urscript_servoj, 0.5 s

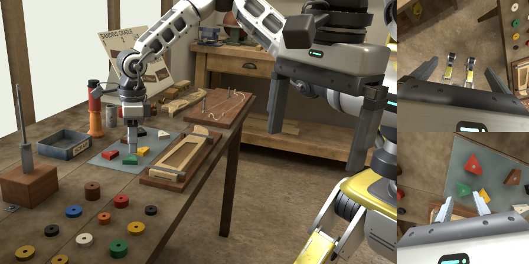R joints -29 134 -13 93 -41 49 14, 390 -485 58, 0 0 -100, -38 -92 0, 47. L joints 126 20 -96 89 -57 97 -111, 401 43 277, 0 0 -100, 0 -100 0, 110. Torso joints 301. Camera 752 280 439, -55 -74 -37, -82 57 7
servoj([-0.5127, 2.3411, -0.2240, 1.6313, -0.7175, 0.8630, 0.2412]) # right
rq_move(146) # right
servoj([2.1929, 0.3417, -1.6785, 1.5460, -0.9881, 1.6906, -1.9332]) # left
rq_move(0) # left
set_torso([0.301])

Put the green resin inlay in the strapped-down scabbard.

servoj([-0.5505, 2.3494, -0.2359, 1.6067, -0.6848, 0.8333, 0.3462]) # right
